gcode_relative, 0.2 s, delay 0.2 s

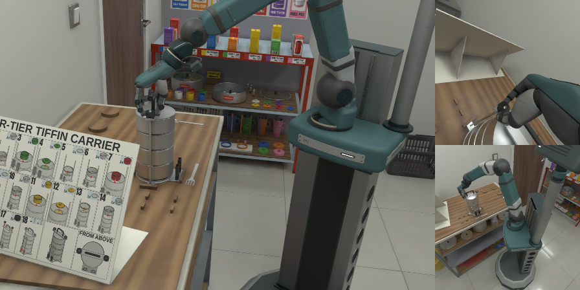R 502 -334 1145, 2 0 -100, 77 -64 1, 11, tips 14 28 124, 15 64 125, 6 44 66. Base. Camera 1325 459 1620, -74 -51 -45, -59 80 6

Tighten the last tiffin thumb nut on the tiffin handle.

G91 G1 X-1.6 Y-0.2 Z0.7 A3.5 B-4.4 C-7.1 S0.0
M100 (thumb) -2.4 -14.9 5.0
M100 (index) -2.6 13.6 5.8
M100 (middle) 0.0 0.0 2.3
